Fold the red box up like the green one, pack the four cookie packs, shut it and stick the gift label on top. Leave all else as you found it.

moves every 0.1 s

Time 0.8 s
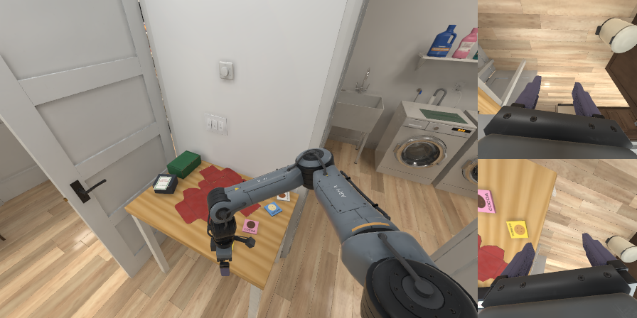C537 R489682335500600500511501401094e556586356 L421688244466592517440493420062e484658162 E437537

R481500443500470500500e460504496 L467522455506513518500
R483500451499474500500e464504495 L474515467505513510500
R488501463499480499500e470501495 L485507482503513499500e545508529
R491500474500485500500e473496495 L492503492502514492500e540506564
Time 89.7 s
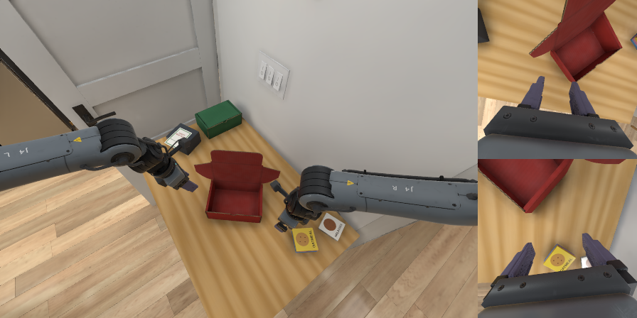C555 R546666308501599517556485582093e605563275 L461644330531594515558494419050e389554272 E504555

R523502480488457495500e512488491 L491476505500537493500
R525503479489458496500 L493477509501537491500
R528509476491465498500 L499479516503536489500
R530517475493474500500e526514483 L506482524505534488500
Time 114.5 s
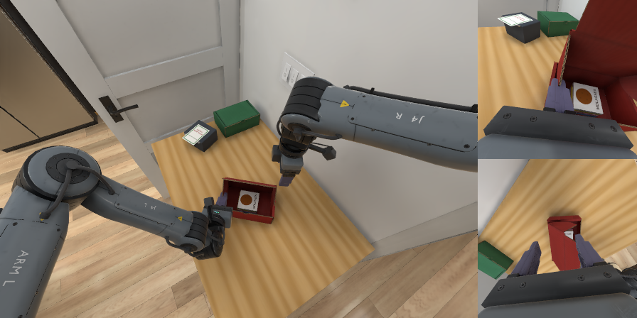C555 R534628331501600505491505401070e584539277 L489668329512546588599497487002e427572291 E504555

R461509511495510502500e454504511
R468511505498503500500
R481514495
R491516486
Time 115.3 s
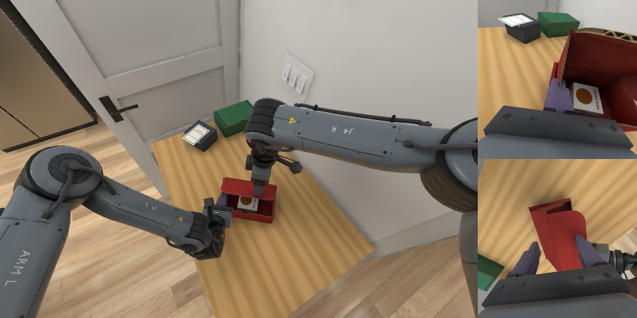C555 R519641326500600499481499402070e573546282 L489668329512545588599497488002e427572291 E504555

R500524498498500500500
R501522502498500500500
R501519505
R502516507499500500500
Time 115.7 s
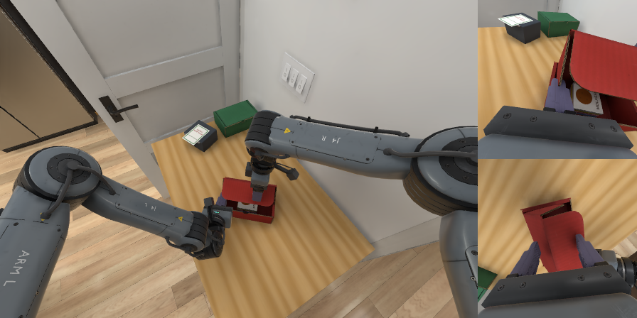C555 R519650326499600496481496402070e571552284 L489668329512545588599497488002e427572291 E504555

R502514509
R503511509500500500474
R502507506502500500500
R501504502
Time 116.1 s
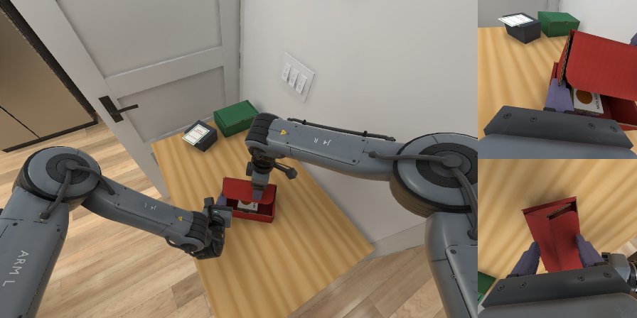C555 R520655329499600495481495402065e569555284 L489668329512545588599498488002e427573290 E504555

R500502500502500500500
hold
R500501499500500500497
hold
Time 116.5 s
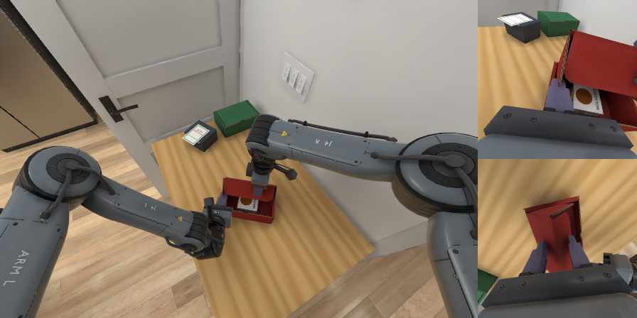C555 R520655330499600496481496402043e570555284 L489668329512546588599497487002e427572291 E504555

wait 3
R500500500 L499500500500500500516
hold
L497499498
L496498496
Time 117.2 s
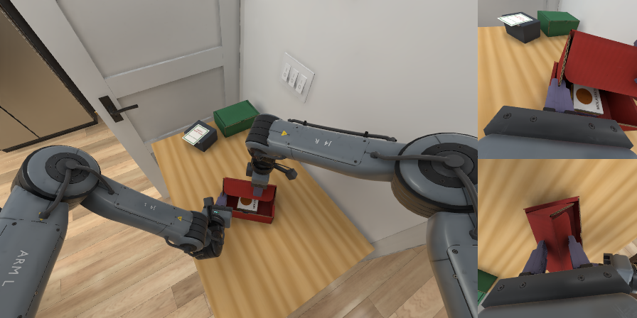C555 R520655330499600496481496402043e569555284 L488668328512546588599498487009e427572291 E504555

L495494489
L494491483
R500502498502500499500 L487487478
R500504497505499499500 L479485477499500500500
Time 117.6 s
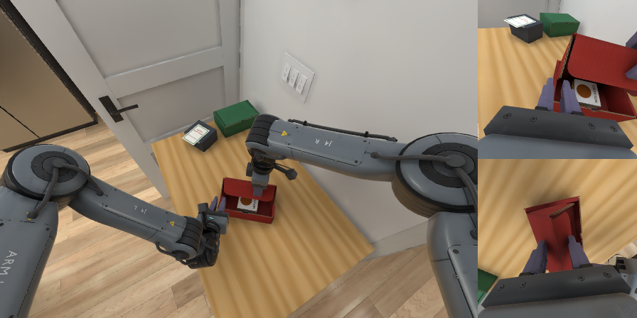C555 R520655329500600497482497402042e570555284 L485664322512546588599497487018e422570290 E504555

R499507494509500498500 L467487487493499501500
R499509492512500498500 L458491501486498501512
R498511491514500497500 L459495507485498501500e439487475
R498512492515500497500 L470497507489498501500e446505474
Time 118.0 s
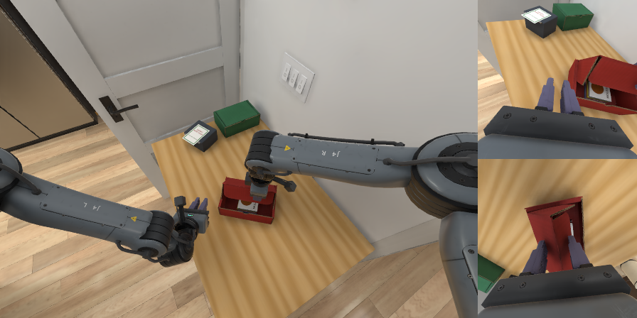C555 R519658327503599515482515403042e574555284 L469659320510559580599497490018e402561282 E504555

R499512492514500497500 L484499503494499500500e467507482
R499512493513500498500 L494500501
R499512494513500498500
R499512494513500497500
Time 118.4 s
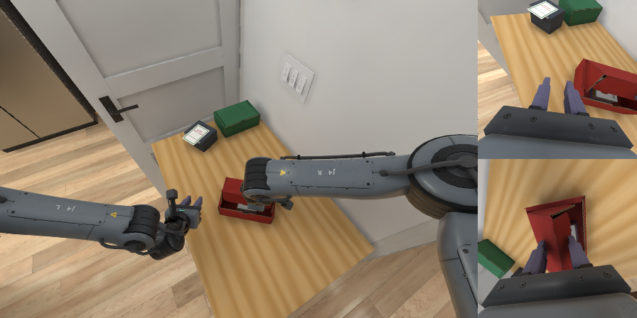C555 R519662324506593536483536408042e573556284 L464659320510564577600496491030e394563277 E504555

R499511495512500497500
R499510495510500498500
R499508496
R500506497
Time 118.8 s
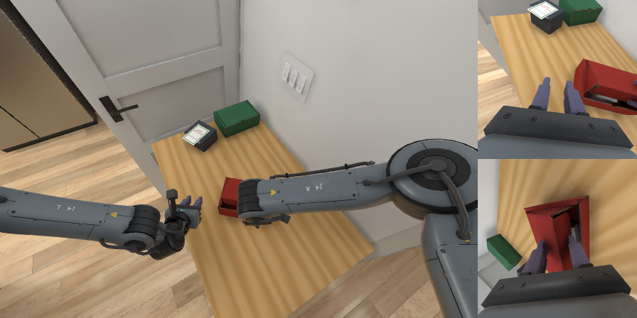C555 R518666322509587549484549415043e570559285 L464659320509564577600496491030e394563277 E504555

R500504498
hold
hold
hold
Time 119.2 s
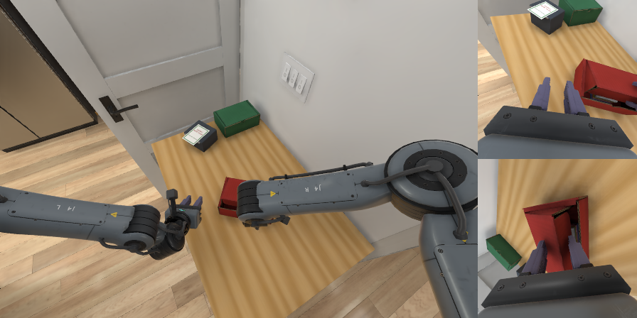C555 R518667322509587549484550415043e569560285 L464659320509563577600496491030e394563277 E504555

R500503500494500501531e503498499 L496501517501495495510e491509494
R499504499489500502500 L490501535503490488500e481517487
R499503499488500503500e503500500 L486501545506484478500e475529482
R499504498488500503500 L486500548508480470500e477541480
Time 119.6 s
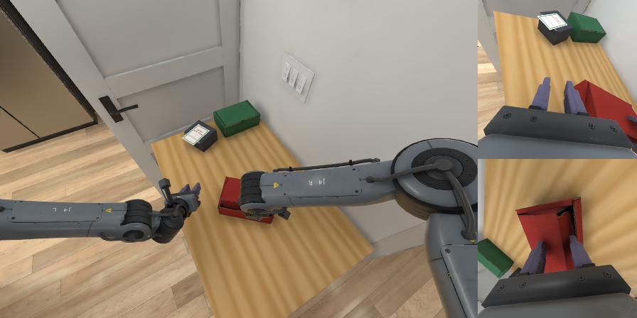C555 R518668321507593536483537408054e571558285 L460659336509556582596472508032e387571273 E504555

R499506495486500503500 L485500545509478465500e484547482
R499506493485500503500 L485498543511479463500e493543486
R498506491484500503500 L485498543511481463500
R498508490484500503500 L484499543510483462500
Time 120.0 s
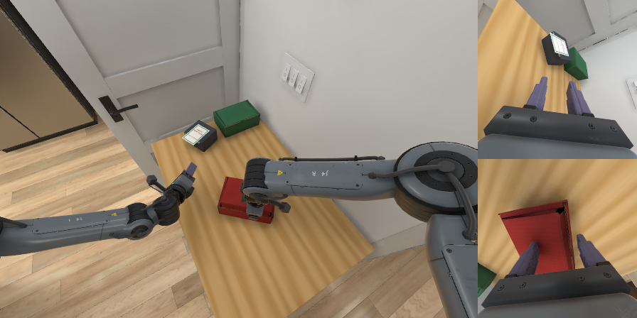C555 R517670318503599514482515403074e573560285 L454659355508538592561425525040e384588267 E504555

R499508492485500503500 L485499546510485460500
R499507494488500503500 L484500549510487462500
R500508496492500502500 L483502553507492474500e520519508
R500509498495500501500 L483504553504497486500e521511511
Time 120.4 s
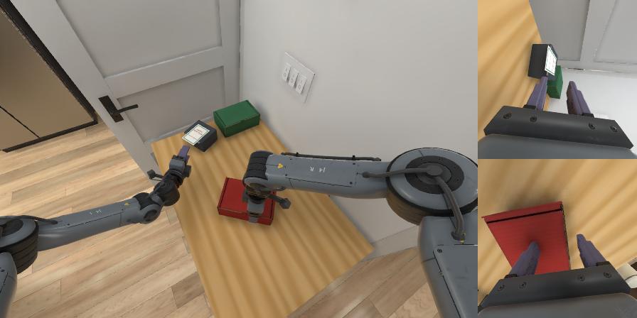C555 R517673316500600500482500402074e572564285 L446660377508522597517404521040e391599269 E504555

R499506499499500500500 L485506545502499494500e521509511
L489510532e519508509
R499497499 L494507516
R500488499500500500500 L497503505
